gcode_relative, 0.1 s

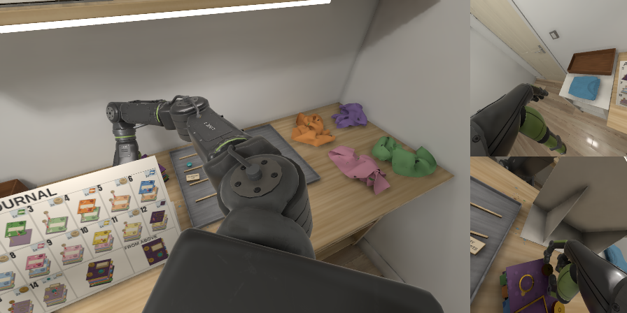R 475 -440 68, 2 -6 -100, -38 92 -7, 4, tips 5 34 107, 29 61 109, 6 45 69, -10 42 62, -22 40 56. L 497 221 524, 0 0 -100, -100 0 0, 96, tips 15 12 123, 21 -106 124, 4 -106 125, -13 -107 122, -28 -104 102. Base. Head -75 45. Camera 44 -80 623, 18 -69 -70, -97 -26 0

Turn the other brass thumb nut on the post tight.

T1 G91 G1 X0.0 Y0.0 Z0.0 A0.0 B0.0 C0.0 S0.0
T1 M100 (thumb) 1.6 -0.9 -0.7
T1 M100 (index) -1.5 1.6 -0.4
T2 G91 G1 X-0.1 Y0.3 Z0.0
